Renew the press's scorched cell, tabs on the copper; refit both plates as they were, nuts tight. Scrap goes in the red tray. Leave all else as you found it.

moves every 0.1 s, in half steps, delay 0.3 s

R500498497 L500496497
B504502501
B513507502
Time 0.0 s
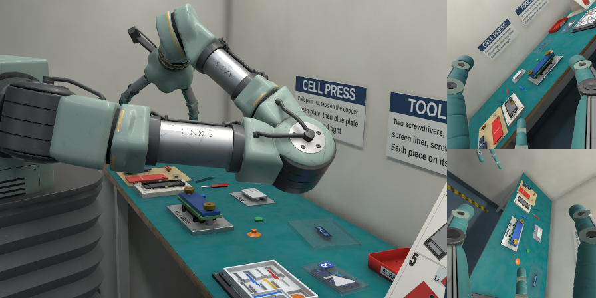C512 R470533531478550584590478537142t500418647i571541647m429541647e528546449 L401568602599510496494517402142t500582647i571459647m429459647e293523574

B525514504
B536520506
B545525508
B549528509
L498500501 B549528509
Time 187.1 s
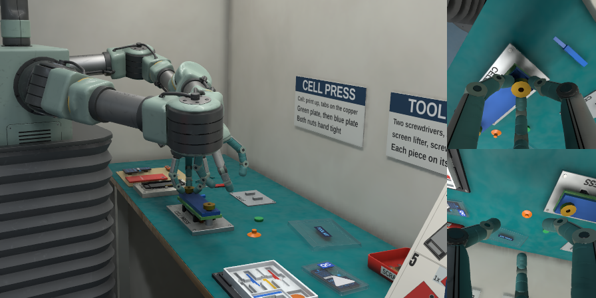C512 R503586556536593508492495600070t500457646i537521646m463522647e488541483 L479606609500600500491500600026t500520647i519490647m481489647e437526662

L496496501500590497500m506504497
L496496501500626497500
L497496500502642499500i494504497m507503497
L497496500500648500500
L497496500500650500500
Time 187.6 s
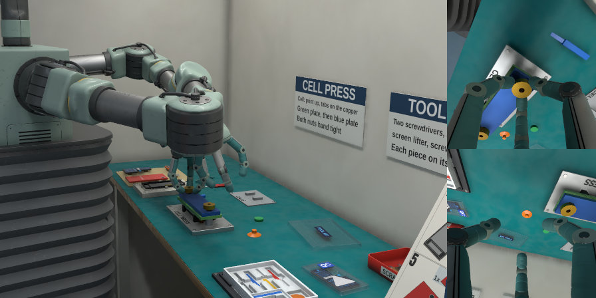C512 R503586556536593508492495600070t500457646i537521646m463522647e488541483 L478607609500600500511500599025t500520646i517490646m482490646e437526662

L497496500500650500500
L497496500500650500500
L497496500502650499500
L497496500500652500500
L497496500500652500500
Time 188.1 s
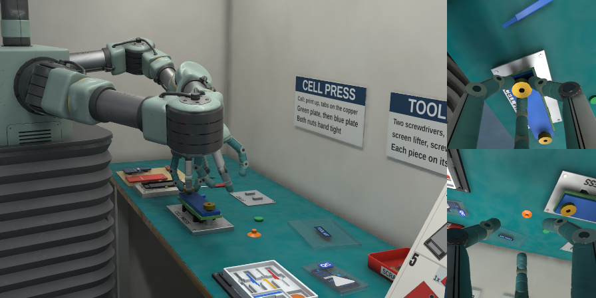C512 R504586556536593508492495600070t500457646i537521646m463522647e488541483 L478607609500600500590500544025t500520646i517490646m481490646e437522661

L497496500500652500500
L497496500500650500500t500494498i493506497m509503497
L497496500499650498500t500495498i494506497
L497496500499650498500i495506497m508503497
L496498501499652498500i493506497
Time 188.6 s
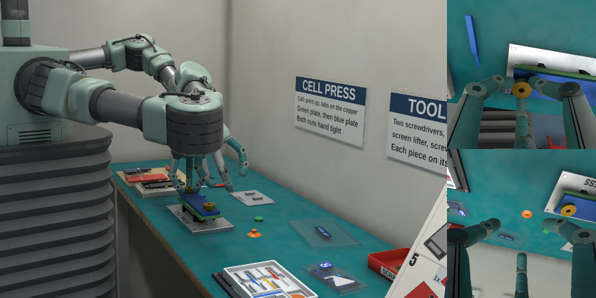C512 R503586556536593508492495600070t500457646i537521646m463522647e488541483 L479607609500600500583500444025t500520646i517490646m482490646e438519659

L497498500500652500500i494505497m507504497
L497498500502650499500
L497496500502650499500
L497496500500650500500
L497498500500652500500i493505497
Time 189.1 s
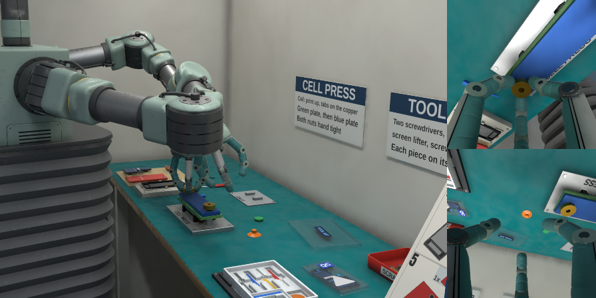C512 R503586556536593508492495600070t500457646i537521646m463522647e488541483 L478607609500600500494500400025t500520646i518490646m482489646e438517658

L497498500500642500500t500496498i494504497m506503497
L497496500500598500500t500499499i498501499m502501499
L496496501500542500500t500501500i501500500m500499500
L496496501500472500500t500502500i503499500m499499500
L496498501500418500500t500503500i504499500m498498500
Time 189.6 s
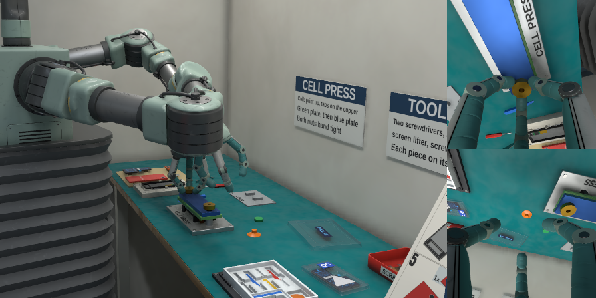C512 R503586556536593508492495600070t500457646i537521646m463522647e488541483 L479607609500600500411500455025t500520646i517490646m482490646e438516657

L497498500500382500500t500503500
L497498500500368500500i502499500m498499500
L498498501500362500500t500502500i502499500
L497498503499362498500t500502501
L496498501499360498500i501499501m499499501
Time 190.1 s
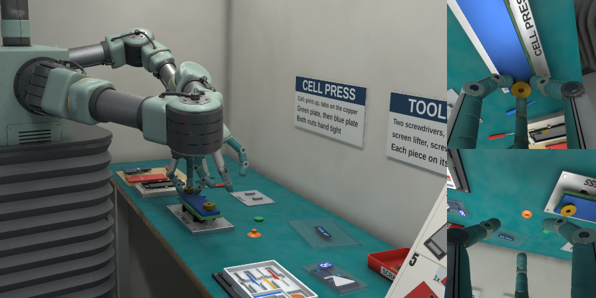C512 R503586556536593508492495600070t500457646i537521646m463522647e488541483 L478607609500600500418500442031t500523646i521489646m479488646e438516657

L496496501500360500500
L497496500500360500500
L497496500500360500500
L497498500500362500500
L497498500500362500500
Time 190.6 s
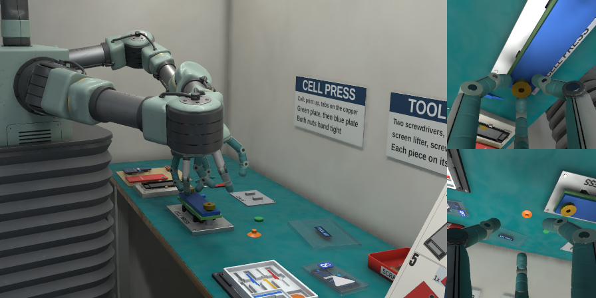C512 R503586556536593508492495600070t500457646i537521646m463522647e488541483 L478607609500600500501500400036t500526647i523487647m478487647e438517659

L497498500500360500500
L497498500500360500500
L497498500499360498500
L497498503500360500500
L496496501500360500500
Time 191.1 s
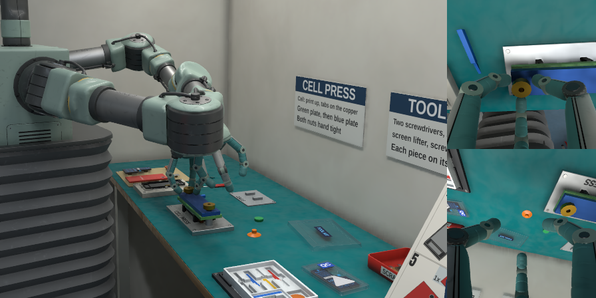C512 R503586556536593508492495600070t500457646i537521646m463522647e488541483 L478607609500600500583500444037t500526647i523487647m477486647e438519659

L497496500500362500500t500496500i495502500m504503500
L497496500500362500500t500489500i495503500m509506500
L497498500500368500500t500495500i495503500m505503500
L497498503500404500500t500500499i495503500m505503500
L496498501500444500500t500496498i495502498m503503498
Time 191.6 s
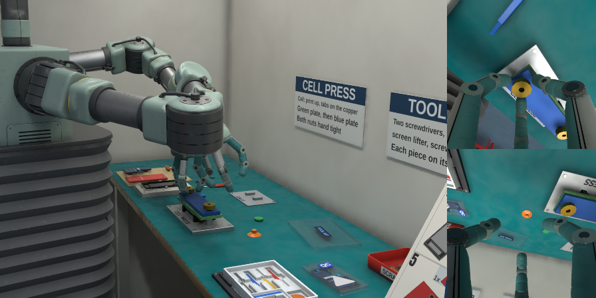C512 R503586556536593508492495600070t500457646i537521646m463522647e488541483 L478607609500600500593500536035t500525647i522487647m478487647e437522661

Lt500492497i491503496m508506496
Lt500490497i490503495m510507494
Lm510508494
Li490503495
L497498500500524500500t500490496i486505494m513510493
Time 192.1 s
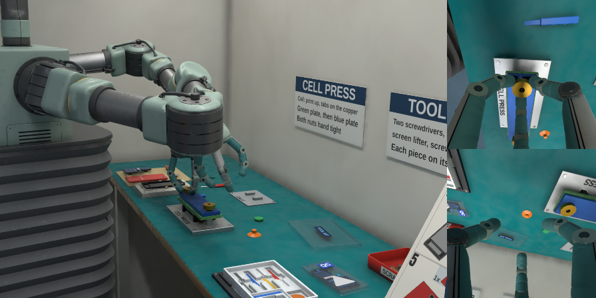C512 R503586556536593508492495600070t500457646i537521646m463522647e488541483 L478607609500600500555500583025t500520647i518491647m483489647e437524661

L497498500500568500500t500489495i485505493m514511492
L497498500500608500500t500488495i485506493m515511492
L497496500500632500500m516511491
L497496500500640500500t500487494i484508491m518511489
L497498500500642500500t500486494i483508491m519512489
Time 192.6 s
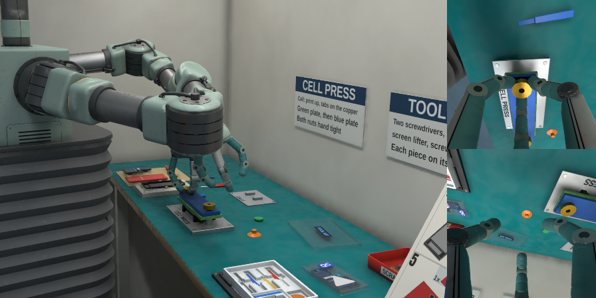C512 R503586556536593508492495600070t500457646i537521646m463522647e488541483 L478607609500600500570500572023t500519646i517490646m483490647e437523661

L496498498500644500500
L496498498500644500500
L496496498500646500500
L496496498500646500500
L496498498500646500500
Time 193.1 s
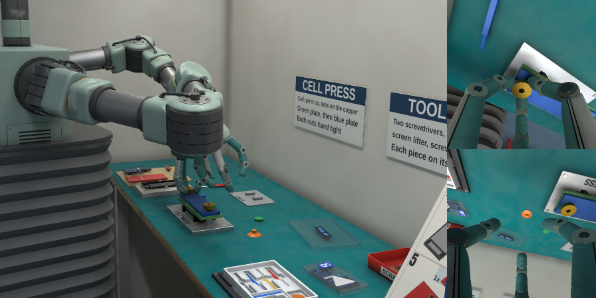C512 R504586556536593508492495600070t500457646i537521646m463522647e488541483 L479607609500600500599500483023t500519646i517491646m483490647e438520660

L494498500500644500500
L494498500500644500500
L494498500500644500500
L494498500500646500500
L494498500500646500500
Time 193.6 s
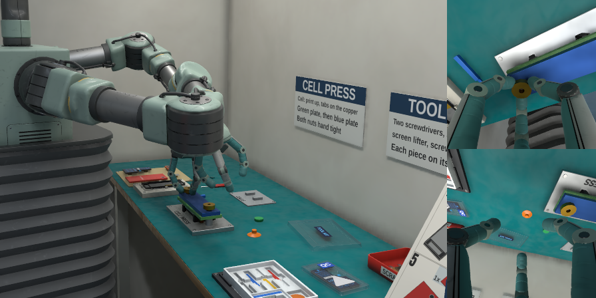C512 R504586556536593508492495600070t500457646i537521646m463522647e488541483 L479607609500600500539500408023t500519646i516490646m483490647e438518659

L493498501500646500500
L494498502502646499500i487513491m522508489
L497496503502646499500t500489495i491515493m520502491
L498496501502646499500t499491496i493515494m519500492
L498496501500646500500t499489495i492517493m521500491
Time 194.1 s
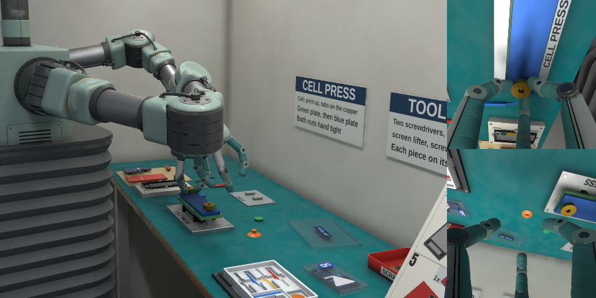C512 R503586556536593508492495600070t500457646i537521646m463522647e488541483 L478607609500600500443500418023t500518646i513485646m481496646e438517658

L497496500500646500500t499488494i491519491m523499490
L500496500500622500500t499487494i492524491m525496490
L499496496500580500500t499487494i494528491m523491492
L498496491500540500500t499487494m521490493
L495496491
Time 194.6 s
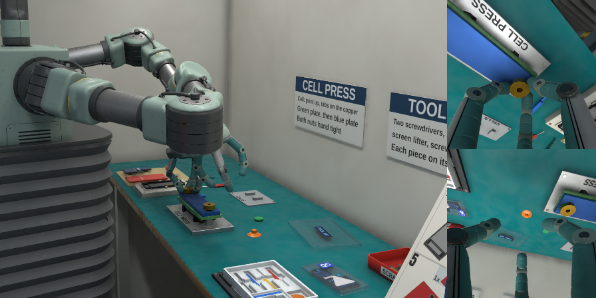C512 R503586557536593508492495599070t500457646i537521646m463522647e488541483 L478607610500600500400500503021t500517646i510481645m483502644e438516657

hold
Lt499486494i497528491
Lt499490496i496521494m514497495
Lt500496499i498505499m505499499
Lt500501500i501500500m499500500
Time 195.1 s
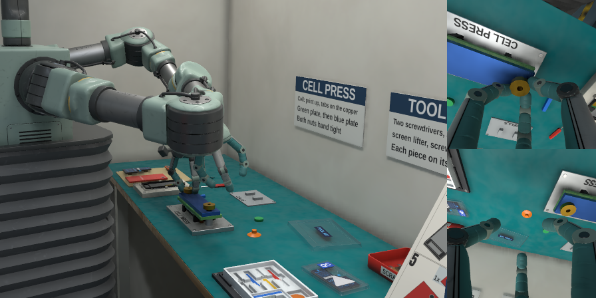C512 R503586557536593508492495600070t500457646i537521646m463522647e488541483 L479607610500600500404500527020t500519646i508481645m485499644e438515657

Lt500502500i503499500m499498500
Lt500503499i505500500m499497499
Lt500504499i506499500m499496499
Lt500507500i511498501m493492501
Li512504502m493490502
Li509505502m493489502
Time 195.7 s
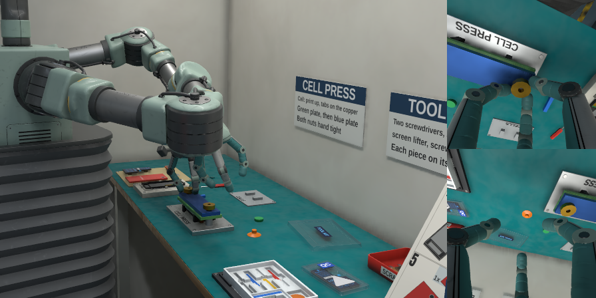C512 R503586556536593508492495600070t500457646i537521646m463522647e488541483 L478607609500600500404500528027t500522646i510479645m480499645e438515657

Li506506501m499492501
L497494503t500504500i506501500m498494500
L497478503500500497500t500512500i515496500m492493500
L496456501500500494500t500514500i514494500m489493500
L493432504500500482500
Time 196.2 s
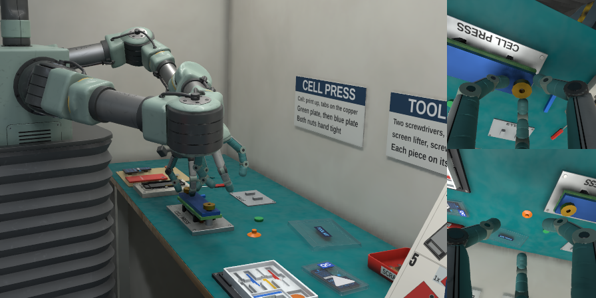C512 R503586556536593508492495600070t500457646i537521646m463522647e488541483 L478607609500600500404500528041t500528646i523484646m474486646e438515657

L485416510500500469500
L471412522501500457500
L456416535501500452500
L439434549500500450500
L428454561498500449500
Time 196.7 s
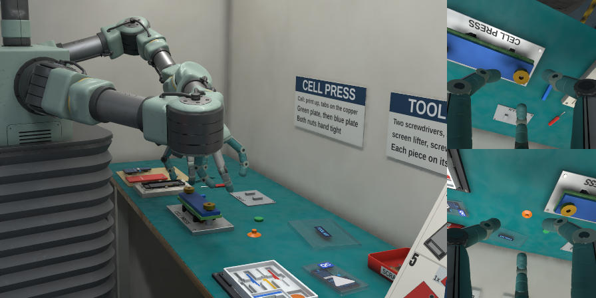C512 R504586556536593508492495599070t500457646i537521646m463522647e488541483 L478597610511599500405511528069t500542646i537478647m463479646e435508659

L422476566500500450500
L424488562500500453500
L436494549499502462500
L452496536498502470500
hold
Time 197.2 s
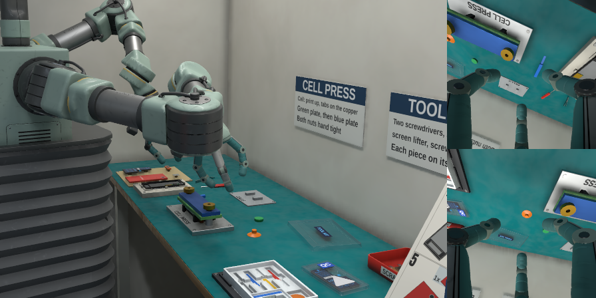C512 R503586556536593508492495599070t500457646i537521646m463522647e488541483 L467586621544590501414542529070t500543646i537478647m463479646e421494673

L485498510
hold
hold
hold
hold
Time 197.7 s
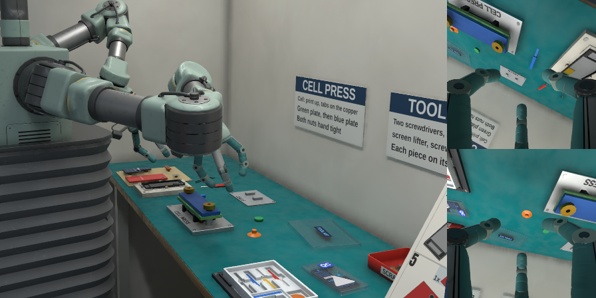C512 R503586556536593508492495599070t500457646i537521646m463522647e488541483 L460586627558581500422556529070t500543646i537478647m463479646e415495681

hold
hold
hold
hold
hold
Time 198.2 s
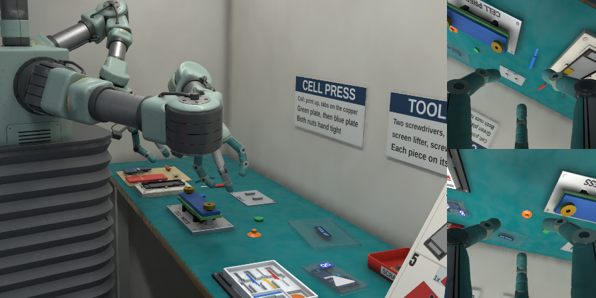C512 R503586556536593508492495600070t500457646i537521646m463522647e488541483 L460586627558581500422556529070t500543646i537478647m463479646e415495682

hold
hold
hold
hold
hold
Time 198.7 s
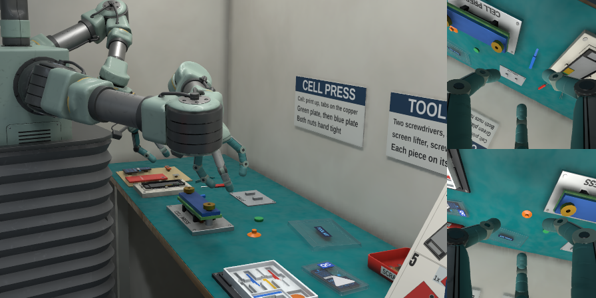C512 R503586556536593508492495600070t500457646i537521646m463522647e488541483 L460586627558581500422556529070t500543646i537478647m463479646e415495682

done
